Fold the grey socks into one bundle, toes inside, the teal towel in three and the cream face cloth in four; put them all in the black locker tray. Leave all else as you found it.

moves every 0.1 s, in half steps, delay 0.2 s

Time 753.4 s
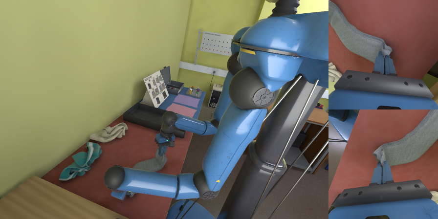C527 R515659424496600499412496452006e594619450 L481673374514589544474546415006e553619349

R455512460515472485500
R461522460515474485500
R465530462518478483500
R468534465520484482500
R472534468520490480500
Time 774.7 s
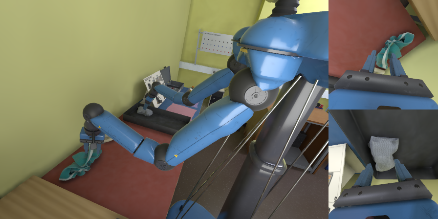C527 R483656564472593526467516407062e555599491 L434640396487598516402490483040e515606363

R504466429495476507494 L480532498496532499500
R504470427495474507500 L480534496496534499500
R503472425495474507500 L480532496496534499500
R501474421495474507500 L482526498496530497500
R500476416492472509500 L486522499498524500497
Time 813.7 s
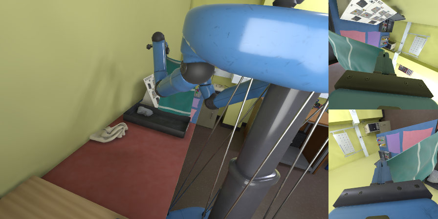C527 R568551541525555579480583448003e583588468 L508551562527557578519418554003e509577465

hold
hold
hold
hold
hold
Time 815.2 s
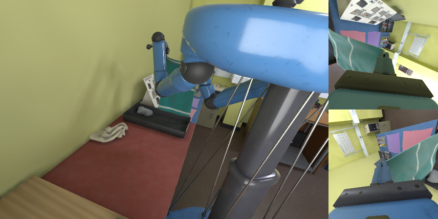C527 R568551541525555579480583448003e583588468 L508551562527557578519418554003e509577465

hold
hold
hold
hold
hold
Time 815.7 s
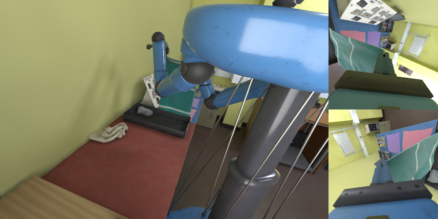C527 R568551541525555579480583448003e583588468 L508551562527557578519418554003e509577465

hold
hold
hold
hold
hold
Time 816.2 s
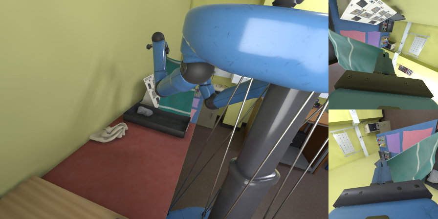C527 R568551541525555579480583448003e583588468 L508551562527557578519418554003e509577465

hold
hold
hold
hold
hold
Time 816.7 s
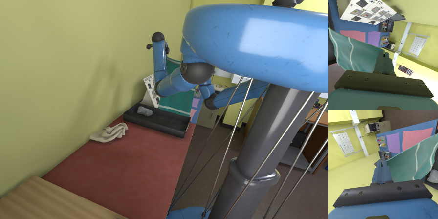C527 R568551541525555579480583448003e583588468 L508551562527557578519418554003e509577465

hold
hold
hold
hold
hold
hold
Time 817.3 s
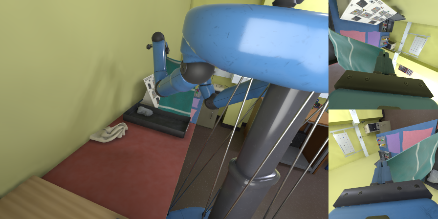C527 R568551541525555579480583448003e583588468 L508551562527557578519418554003e509577465

R498526502496500501500 L498526502496500501500
R494554501493500503500 L494552501491500502500
R488564489495500505500 L488562489491500502500
R483560474496498509500 L483560472489500504500
R479556451499498514500 L479558451487500506500
R477556432501498516500 L474554434485500505500
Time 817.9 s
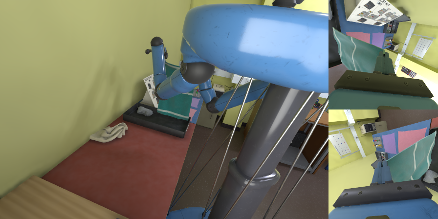C527 R566562540524559577478581445003e586592465 L506562560526562574520422559003e509580463

R476558424498498518500 L474556426485500505500
R476560426496498518500 L476560426482500507500
R477566432493498517500 L477568430480500506500
R479570441489496516500 L481570439480500506500
R486572456487496514500 L486572456482500507500
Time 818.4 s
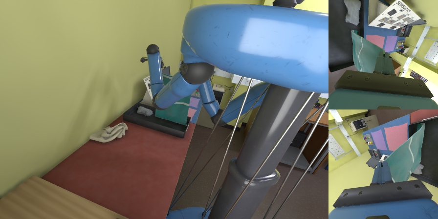C527 R560579521512563577466576444003e593604451 L500579542522573564524432569003e508591453

R493570476484496509500 L492570478482500507500
R501570504481498504500 L501570504485500505500
R510570531480498500500 L511570529487500506500
R519570551478498498500 L517572548487500506500
R522568562476498495500 L522568562489500504500
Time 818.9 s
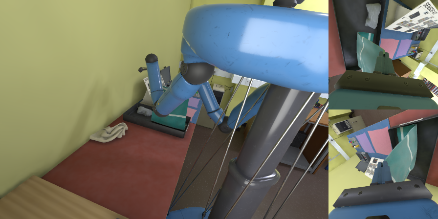C527 R557596514505573569462565434003e602610444 L497596535518583553527444578003e510598446

R523568568477498493500 L523568568489500504500
R523568568479498494500 L523566568489500504500
R524566566479498494500 L523566568491500504500
R524566564479498494500 L524564566491498504500
R521562559481498494500 L520562561493498505500
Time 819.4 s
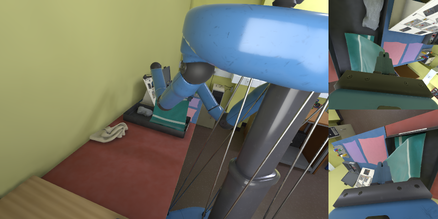C527 R564618533508586550466549420003e606609453 L504618553515590542529456585003e514592454

R518558553483498495500 L518558554493500505500
R511562535484498497500 L513560535495500503500
R504570511490498500500 L504568511499500504500
R492572478 L492572480
R482568446502500498500 L481566449504498499500
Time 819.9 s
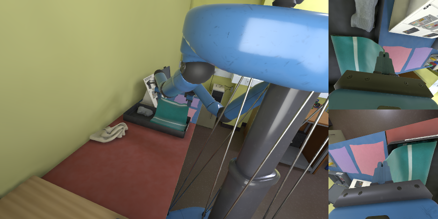C527 R568636546511593534469536412003e606604463 L508636566512593535531463588003e517577467

R476562428507500497500 L475562430505498497500
R474560426507500497500 L474562424505500497500
R476560428506500499500 L474560427504500499500
R477560430504498499500 L477560432504500499500
R478554438505498497500 L480554439505500497500
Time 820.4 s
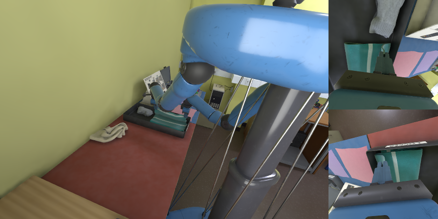C527 R563655530513592537470540413003e609610452 L503655551513591538530460586003e516593453

R480546445507500497500 L482546446505500497500
R485534452506500499500 L485534452505500497500
R488526459506500499500 L485526460507500497500
R491518472504500499500 L491518474
L496508487
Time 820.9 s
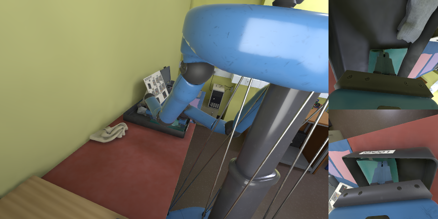C527 R558668515514589543471545416003e612614441 L498667536515589543529455584003e516606437

R498500500
R500500502500500500500 L500500500500500500500
R500500500
L500500500
hold
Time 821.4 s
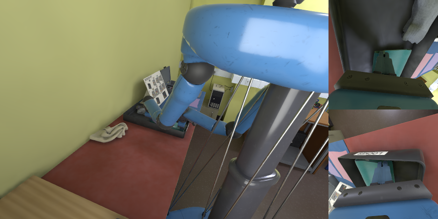C527 R557669513515588544471547416003e613615439 L497669533515588544529453584003e516608433

hold
R498498498500500500510 L498496498500500500510
R497494493500500500519 L497494493500500500519
R498492491 L498494491
R498492491500500500529 L498492491500500500522
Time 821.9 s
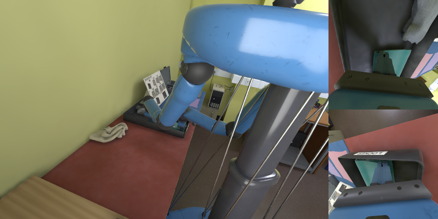C527 R557669512515588544471547416003e613615439 L496669533515588544529453584004e516608433

R496486489 L496486489
R496478487500500500515 L496478487500500500509
R495458485 L495458483
R494436478500500498508 L492436480500500500508
R491418474 L491418476
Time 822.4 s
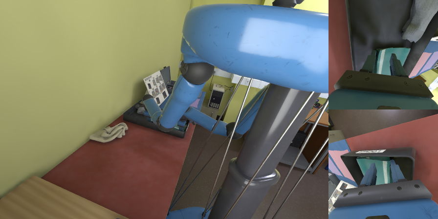C527 R556665509515588544471547416041e613615438 L496664530515588544529453584041e517609430

R491414474500500500500 L493414474
R495444483 L495444483
R499482496
L500500502
L500500502
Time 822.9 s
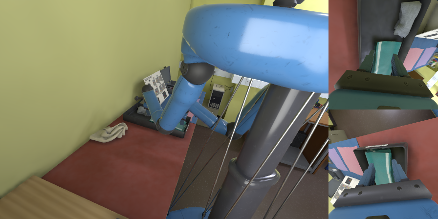C527 R554647503515588545472547416049e612615437 L494647524515588545529453584049e517611426

hold
R500498498
L500498498
hold
hold
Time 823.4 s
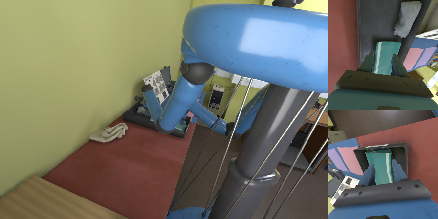C527 R554647504515588545471547417049e611615437 L494647524515588544529453584049e517611427

hold
B500500502
B501498509
B502496518
B503494528
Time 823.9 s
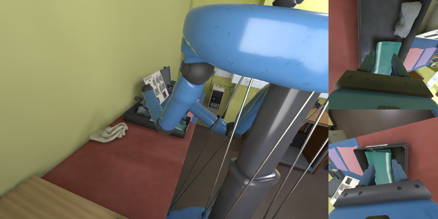C527 R553647503515588545472547416049e611615437 L493647524515588544528453584049e517611426

B503493537
B504491546
B505489554
B506488561
B507487567
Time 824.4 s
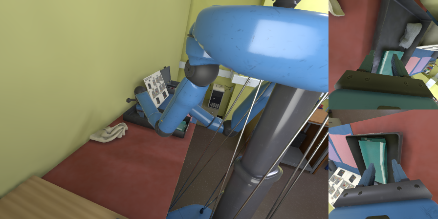C527 R541647500509588546484547413049e608615442 L478647512509588546516453587049e515611420

B508486572
B508485575
B508485578
B508484579
B508484579
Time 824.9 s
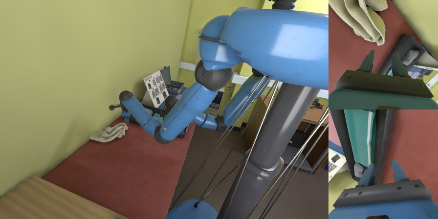C527 R521647491497588547505547412049e599615452 L457647488497588547495453588049e515611406

B508485578
B507486575
B507486571
B507487566
B506488561
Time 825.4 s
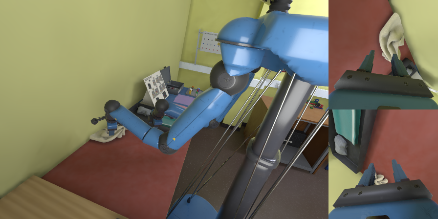C527 R498647472482588544533547418049e586615459 L439647448483588543467453582049e520611390

B505489554
B504491545
B503493537
B502495527
B502496518
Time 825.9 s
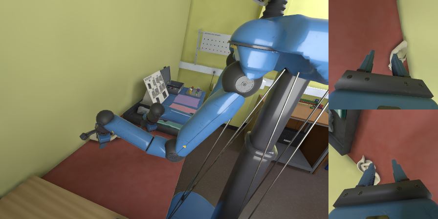C527 R488647457474588539548547426049e575615461 L435647422475588539452453574049e526611380

B501498508
hold
hold
hold
R493502525488498510497
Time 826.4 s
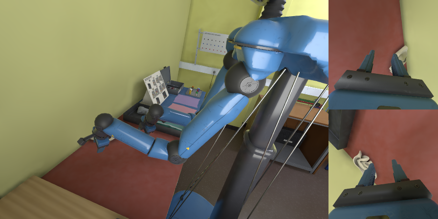C527 R486647452472588538552547429049e573615462 L434647414472588538447453571049e528611377

R486504550474498519500
R486504560469498522500
R486502560471498525500
R484502558471498525491
R482502558471498525490
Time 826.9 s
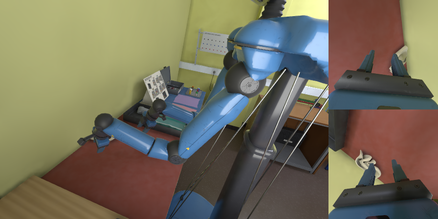C527 R483648462460589521548540422046e580617468 L434647414472588538448453571049e528611378

R483502556471498525500
R485504556471498523497
R481508555473502523500
R478514551473506523500
R473518546475512522500
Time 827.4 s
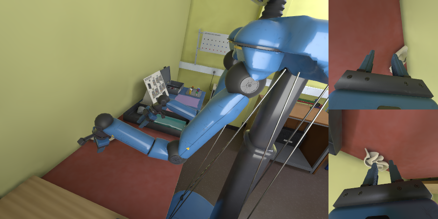C527 R478649478440580496541526413033e590619474 L434647414472588538448453571049e528611378

R469524541476518520500
R464530536478522518500
R463534531478524516500
R462534529478526516500
R464532529479526514500
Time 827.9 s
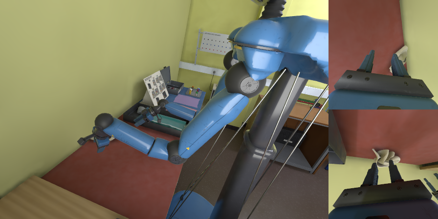C527 R470654489426567489526512404033e591619475 L434647414472588538448453571049e528611378

R478520518486516509500
hold
hold
hold
hold
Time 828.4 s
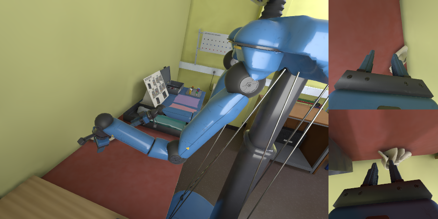C527 R463661495418557492509499400033e587618476 L434647414472588538448453571049e528611378

hold
R498500498
hold
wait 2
R486508497
R472520497
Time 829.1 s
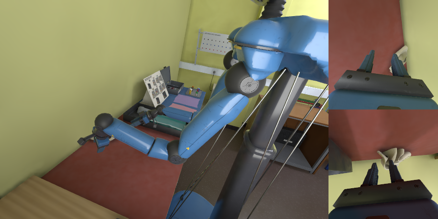C527 R463661494418557492509500400033e587618476 L434647414472588538448453571049e528611378

R466524497
R466522497
R466522497
R470520496
R482512498
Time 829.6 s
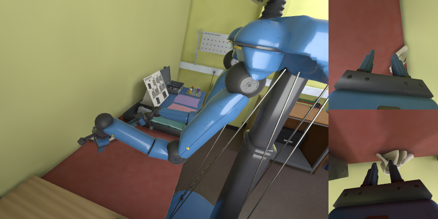C527 R456666494418557492509500400033e580617478 L434647414472588538448453571049e528611378

hold
hold
R502498500500500500467
hold
hold
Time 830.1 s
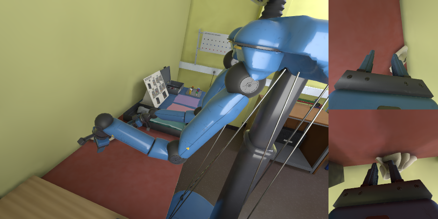C527 R452669493418557492509500400033e575616479 L434647414472588538448453571049e528611378

hold
hold
hold
hold
hold
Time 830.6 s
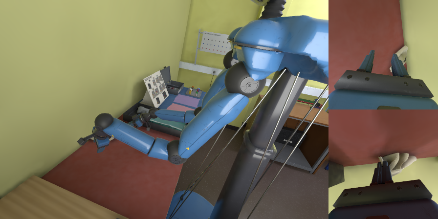C527 R452669493418557492509500400003e575616479 L434647414472588538448453571049e528611378

hold
hold
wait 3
R500460490511506494500
R500420482522512490500
R500404480525514489500 L502498498502498498500
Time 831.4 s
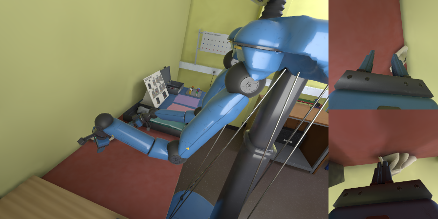C527 R452669493418557492509500400003e575616479 L434647414472588538448453571049e528611378

R500406480525514489500 L504494499504496499500
R500412482522514490500 L508490502509494496500
R498420481520514492500 L511488504514490493500
R498432479518512491500 L515482505520486492500
R498438477516510493500 L519478506524482491497
